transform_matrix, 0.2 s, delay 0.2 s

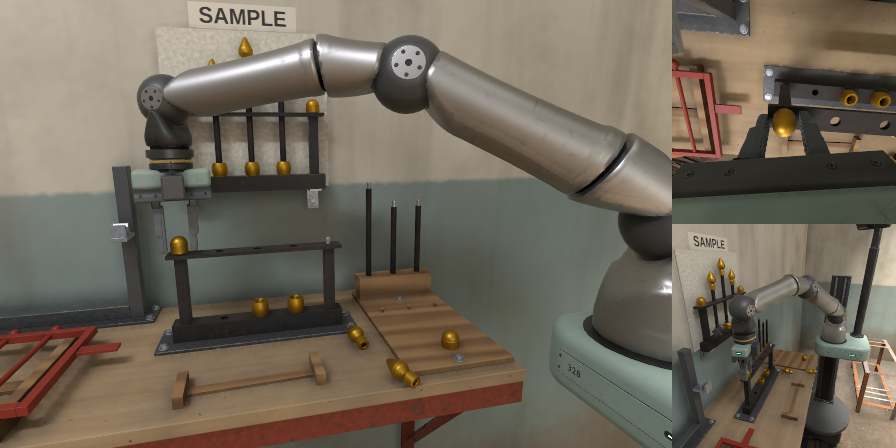R 673 -282 162, 0 0 -100, -98 -17 0, 35. Base. Camera 550 364 312, -21 -96 -19, -98 21 -1
matrix: 0.173 -0.985 0.003 0.673 -0.985 -0.173 0.001 -0.282 -0.001 -0.004 -1.000 0.162; gripper: 0.035
base: 0.000 0.000 0.000

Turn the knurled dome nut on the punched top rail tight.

matrix: 0.112 -0.994 0.003 0.673 -0.994 -0.112 0.001 -0.282 -0.001 -0.003 -1.000 0.162; gripper: 0.000
